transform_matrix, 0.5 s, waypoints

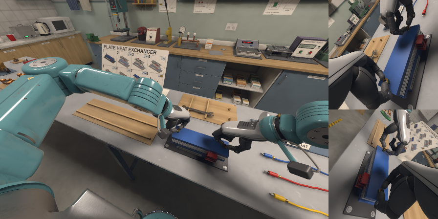R 423 -91 82, 0 0 -100, 35 94 0, 2, tips 17 34 107, 18 57 108, 6 45 64. L 425 78 82, -1 0 -100, -81 58 1, 2, tips 17 -34 107, 18 -57 108, 6 -44 67. Base. Head 22 44. Camera 172 31 438, 67 27 -69, 38 -93 0
right matrix: -0.938 0.346 -0.002 0.423 0.346 0.938 0.001 -0.091 0.002 0.000 -1.000 0.082; gripper: 0.002; thumb: 0.017 0.034 0.107; index: 0.018 0.057 0.108; middle: 0.006 0.045 0.064
left matrix: -0.581 -0.814 -0.011 0.425 -0.814 0.581 -0.003 0.078 0.009 0.007 -1.000 0.082; gripper: 0.002; thumb: 0.017 -0.034 0.107; index: 0.018 -0.057 0.108; middle: 0.006 -0.044 0.067
base: 0.000 0.000 0.000
head: 0.385 0.768

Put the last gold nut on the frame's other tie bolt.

right matrix: -0.909 0.417 0.008 0.424 0.417 0.909 0.001 -0.092 -0.007 0.004 -1.000 0.081; gripper: 0.000; thumb: 0.018 0.038 0.105; index: 0.019 0.053 0.106
left matrix: -0.638 -0.770 -0.004 0.425 -0.770 0.638 -0.001 0.077 0.003 0.002 -1.000 0.080; gripper: 0.000; thumb: 0.017 -0.038 0.104; index: 0.019 -0.051 0.106; middle: 0.006 -0.044 0.065
